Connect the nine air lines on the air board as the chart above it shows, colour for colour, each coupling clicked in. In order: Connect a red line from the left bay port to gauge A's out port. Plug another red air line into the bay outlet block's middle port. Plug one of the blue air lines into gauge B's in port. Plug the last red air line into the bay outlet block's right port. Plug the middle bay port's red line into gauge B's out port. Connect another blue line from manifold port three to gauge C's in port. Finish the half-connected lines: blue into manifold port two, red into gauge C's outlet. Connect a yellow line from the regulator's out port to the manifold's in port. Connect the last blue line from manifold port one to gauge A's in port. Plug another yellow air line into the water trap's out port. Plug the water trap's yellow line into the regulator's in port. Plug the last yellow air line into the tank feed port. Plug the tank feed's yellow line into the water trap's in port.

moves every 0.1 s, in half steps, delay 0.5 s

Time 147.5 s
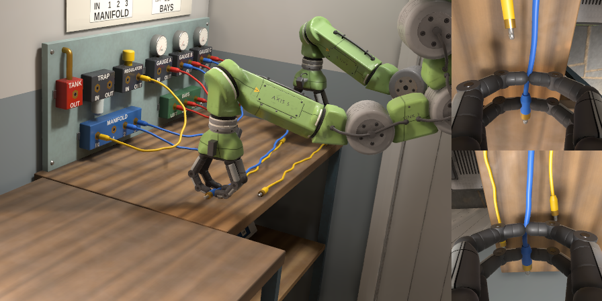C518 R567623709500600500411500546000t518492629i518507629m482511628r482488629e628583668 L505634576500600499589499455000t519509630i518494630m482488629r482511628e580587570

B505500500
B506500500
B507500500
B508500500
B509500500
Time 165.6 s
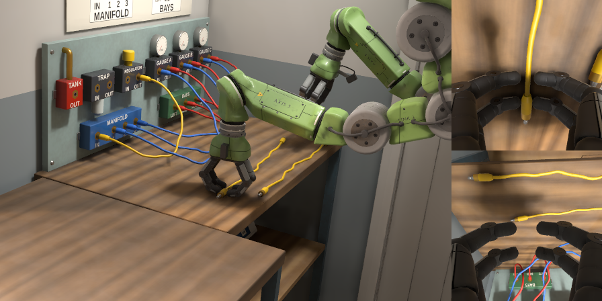C518 R567609697473595514455500411023t519481631i518519631m482519630r482481631e642589658 L511644605500600500594500465013t519515630i518486630m482485630r482515630e582589576

Li500505500
Lt500498500i500503500
Lt500493495i500512492m500512494r500488494
Lt500486489i500522483m500523485r500477485
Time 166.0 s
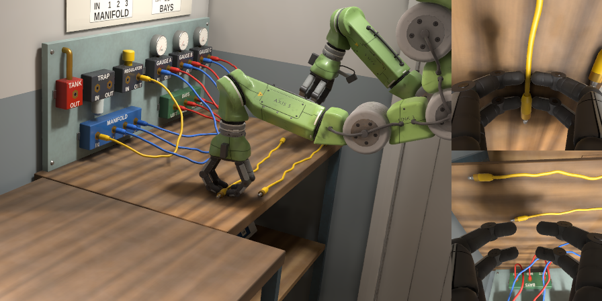C518 R567609698473595514455500411023t519481631i518519631m482519630r482481631e642589658 L511644605500600500594500465005t519512630i518490631m482486631r482514631e582589576

Lt500480484i500529475m500529478r500471478
Lm500527479r500473479
Lt500481486i500528477r500474480
hold
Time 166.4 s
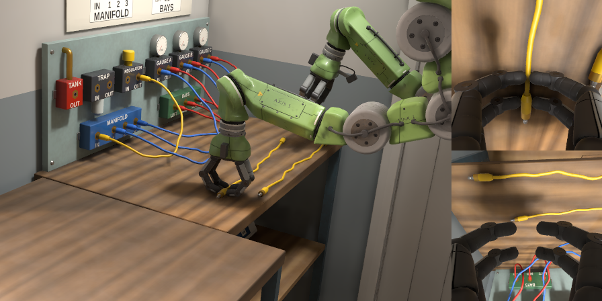C518 R567609697473595514455500411023t519481631i518519631m482519630r482481631e642589658 L511644605500600500594500465002t519510631i518492631m482487630r482513630e582589576

Lr500474481
hold
L502498500
L502490500
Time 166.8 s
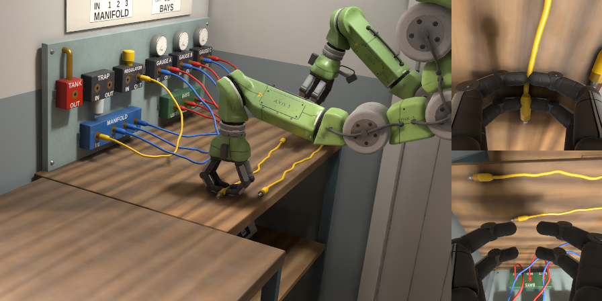C518 R567609697473595514455500411023t519481631i518519631m482519630r482481631e643589658 L511645605500600500594500465000t519509629i518493629m482488629r482511628e582589576

L502476500
L502460498
L502448498
L500442500
L500448500
L502462498
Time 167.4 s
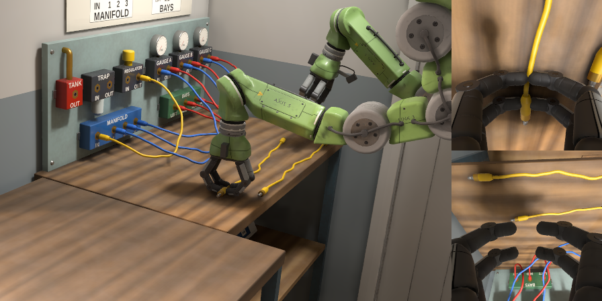C518 R567609697473595514455500411023t519481631i518519631m482519630r482481631e643589658 L511643605500600500594500465000t519509629i518493629m482488629r482511628e582588576

L502476498
hold
hold
hold
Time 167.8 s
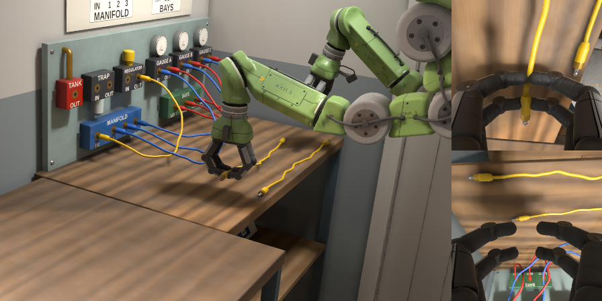C518 R567609697473595514455500411023t519481631i518519631m482519630r482481631e643589658 L511631605500600500594500465000t519509629i518493629m482488629r482511628e581582577

hold
hold
B501500500
B503500500
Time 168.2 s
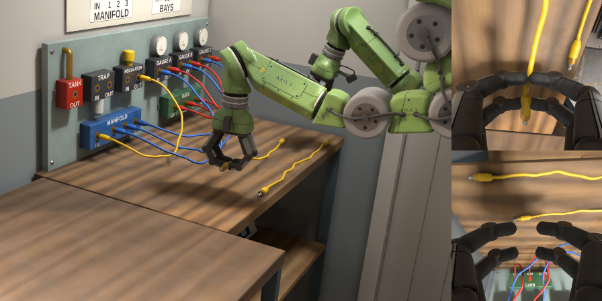C518 R567609697473595514455500411023t519481631i518519631m482519630r482481631e643589658 L511628605500600500594500465000t519509629i518493629m482488629r482511628e581581577

B505500500
B507500500
B508500500
B509500500
B509500500
B510500500
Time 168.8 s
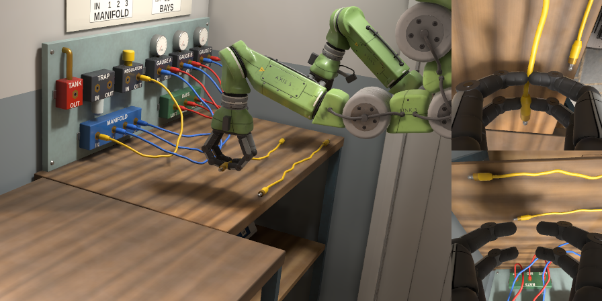C518 R566608698473595514455500411023t519481631i518519631m482519630r482481631e641589659 L510628605500600500594500465000t519509629i518493629m482488629r482511628e580581577

B510500501
B510500501
Li500527478 B510500500
B510500500
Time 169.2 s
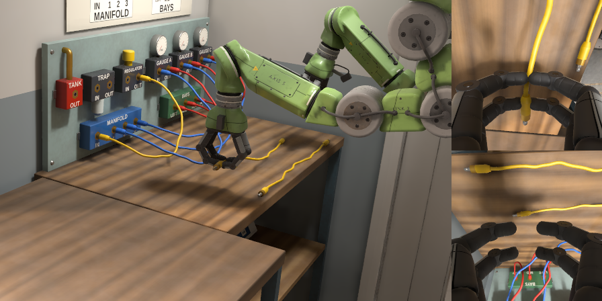C518 R562609700473595514455500411023t519481631i518519631m482519630r482481631e638589661 L506628607500600500594500465000t519509629i518493629m482488629r482511628e577581579

Lm500528480 B509500500
B508500500
B507500500
B506500500
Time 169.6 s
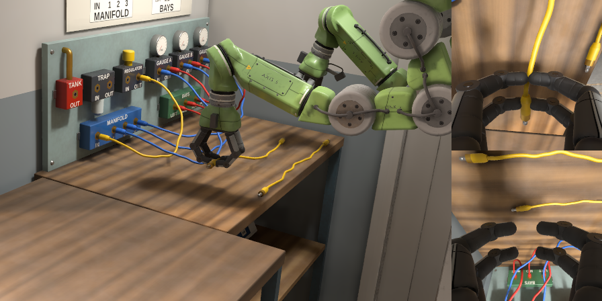C518 R558609702473595514455500411023t519481631i518519631m482519630r482481631e634589662 L503628609500600500594500465000t519509629i518494629m482488629r482511628e573581581

B504500500
B503500500
hold
B501500500
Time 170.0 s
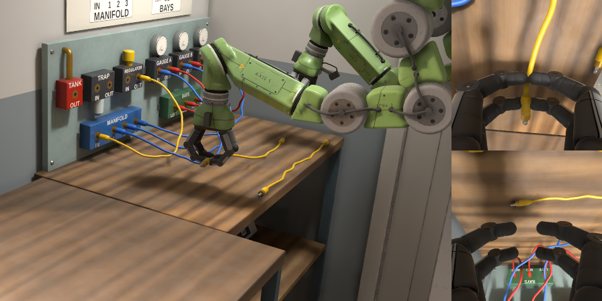C518 R555609703473595514455500411023t519481631i518519631m482519630r482481631e631589664 L499628611500600500594500465000t519509629i518494629m482488629r482511628e570581582

B502500500
B505500500
B507500500
B508500500
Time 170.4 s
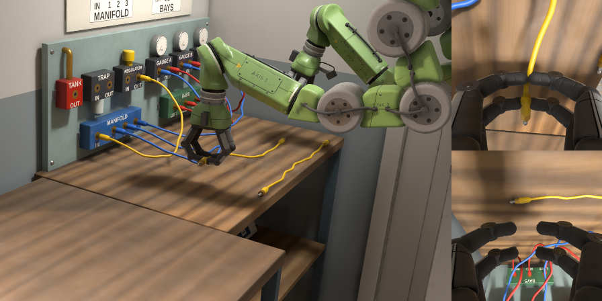C518 R554609704473595514455500411023t519481631i518519631m482519630r482481631e630589665 L498628611500600500594500465000t519509629i518494629m482488629r482511628e568581583

B509500500
B509500501
B509500501
B509500500
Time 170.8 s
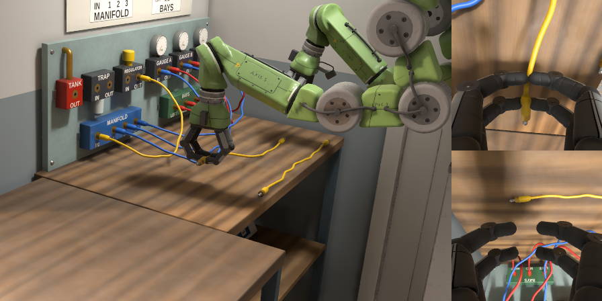C518 R553608704473595514455500411023t519481631i518519631m482519630r482481631e628589666 L497628612500600500594500465000t519509629i518494629m482488629r482511628e567581584

B509500500
B508500500
Li500527478 B506500500
B504500500
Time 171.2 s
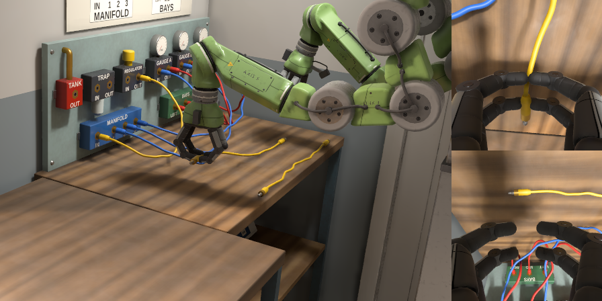C518 R549609706473595514455500411023t519481631i518519631m482519630r482481631e625589667 L493628614500600500594500465000t519509629i518494629m482488629r482511628e563581585

hold
hold
hold
hold
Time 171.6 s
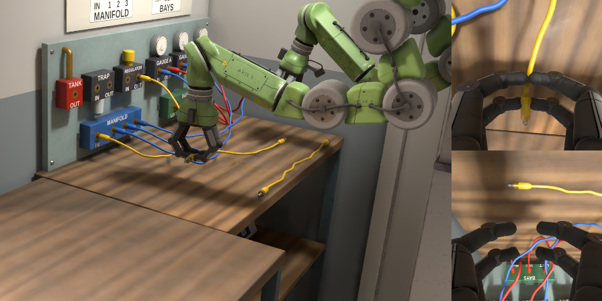C518 R545609708473595514455500411023t519481631i518519631m482519630r482481631e621589669 L490629615500600500594500465000t519509629i518494629m482488629r482511628e560581587

hold
hold
hold
L500492502500506500500
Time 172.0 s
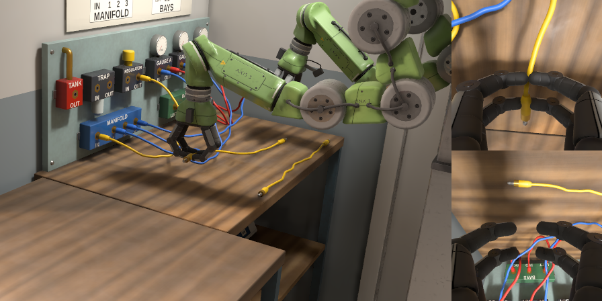C518 R545608708473595514455500411023t519481631i518519631m482519630r482481631e621589669 L490628615500600500594500465000t519509629i518494629m482488629r482511628e560581587

L493486505500514500500e487500506
L482474514500526500500
L469462522500540500500
L458454529500554500500
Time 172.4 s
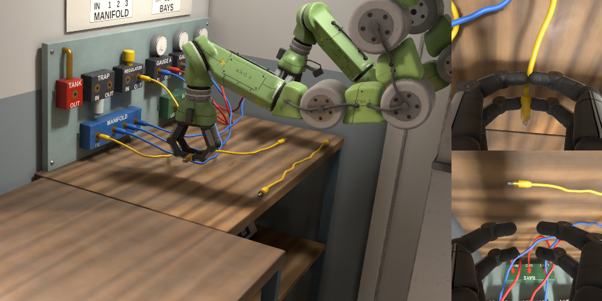C518 R545609708473595514455500411023t519481631i518519631m482519630r482481631e621589669 L489628615500600500594500465000t519509629i518494629m482488629r482511628e560581587

L454452533502564500500
L453452535502566500500
L453456535502566500500
L451460534500568500500
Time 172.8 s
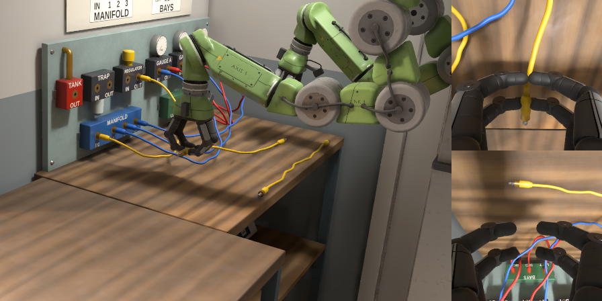C518 R545608708472595514455500411023t519481631i518519631m482519630r482481631e621589669 L485623618500600500585500448000t519509630i518494629m482488629r482511628e554579590

L451462534500568500500e444462529
L451462534502566500500e448458528
L451462534502566502500e446464528
L453464535502566502500e448466530
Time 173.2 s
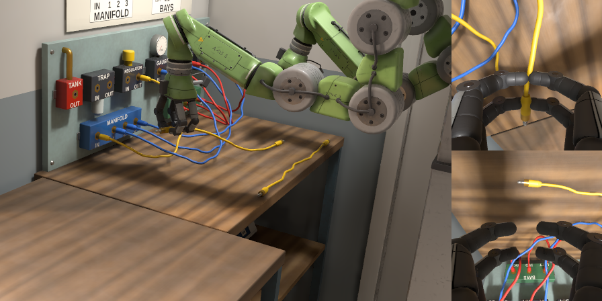C518 R545609708473595514455500411023t519481631i518519631m482519630r482481631e621589669 L475614626501600500551500414000t519509630i518494629m482488629r482511628e542573596

L453462535502564502500e448462528
L458468531502554502500
L463478526500542502500
L469488520500526502500
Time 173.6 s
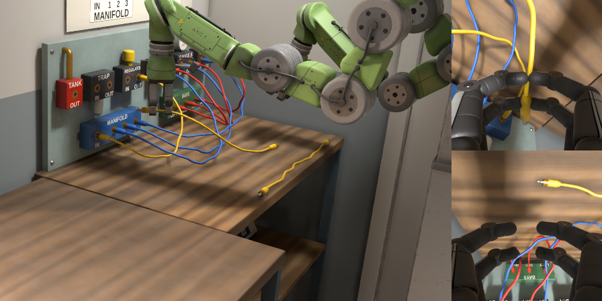C518 R545609708473595514455500411023t519481631i518519631m482519630r482481631e621589669 L465607633502600500508499400000t519509630i518494629m482488629r482511628e533566601

L476496515502514502500
L485500508
L492500503
hold
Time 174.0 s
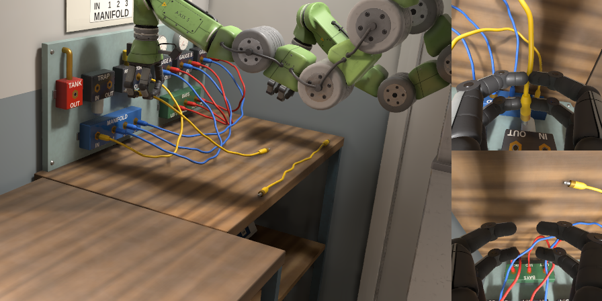C518 R545609708473595514455500411023t519481631i518519631m482519630r482481631e621589669 L455600640502600499464500407000t519509630i518494629m482488629r482511628e522558607

hold
L502500498
hold
hold
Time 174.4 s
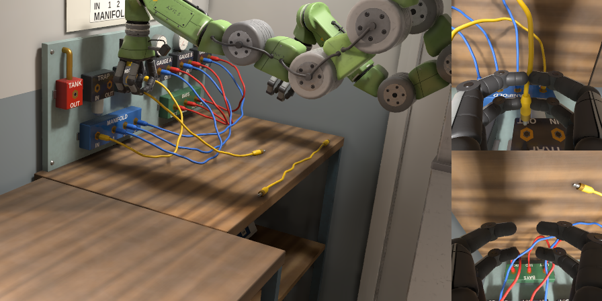C518 R545609708473595514455500411023t519481631i518519631m482519630r482481631e621589669 L450599644502600499455500411000t519509630i518494629m482488629r482511628e516555611

hold
hold
hold
hold
hold
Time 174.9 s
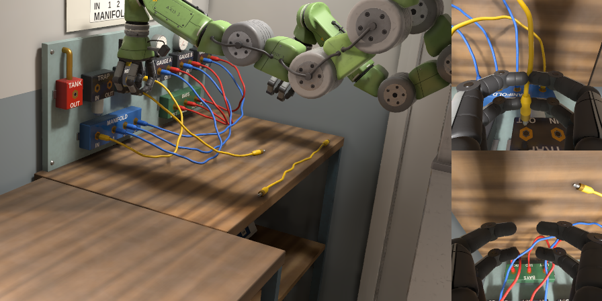C518 R545609708473595514455500411023t519481631i518519631m482519630r482481631e621589669 L450599643501600499455500410000t519509630i518494629m482488629r482511628e516555611

L494498501
L485498504
L483496508500498502500
L485498508
L487498506
L489498505
L494498501
hold
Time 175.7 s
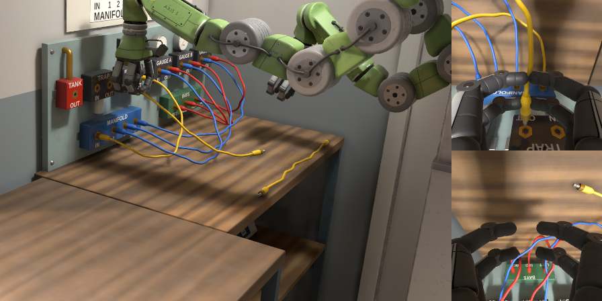C518 R545609708473595514455500411023t519481631i518519631m482519630r482481631e621589669 L447599644502600499456500410000t519509630i518494629m482488629r482511628e514553612

Li500527478
hold
hold
L494496503
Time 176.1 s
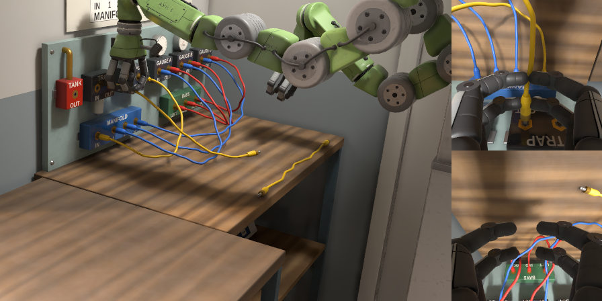C518 R545609708473595514455500411023t519481631i518519631m482519630r482481631e621589669 L444599646501600499456500410000t519509630i518494629m482488629r482511628e512552613

L485496508
L481496510
L480496512
L481496510
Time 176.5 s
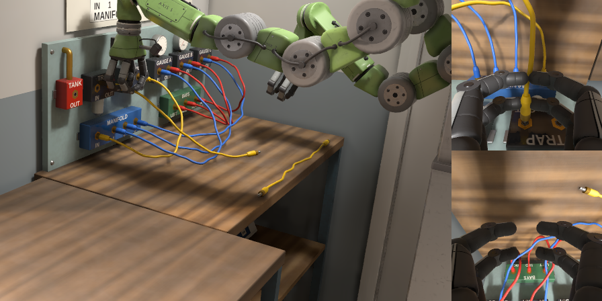C518 R545609708473595514455500411023t519481631i518519631m482519630r482481631e621589669 L444599646501600499456500410000t519509630i518494629m482488629r482511628e512552613

hold
L491496505
L496498503
L500498500
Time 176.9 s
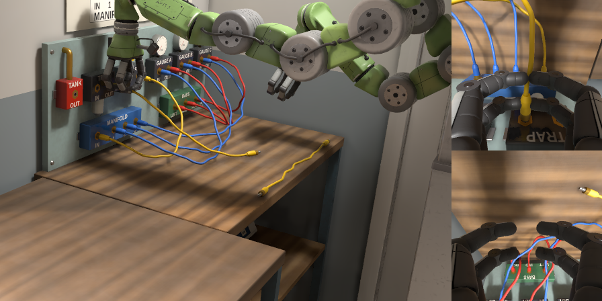C518 R546608708472595514455500411023t519481631i518519631m482519630r482481631e621589669 L442599647501600499456499410000t519509630i518494629m482488629r482511628e509548614

L506500497
hold
hold
L502498500
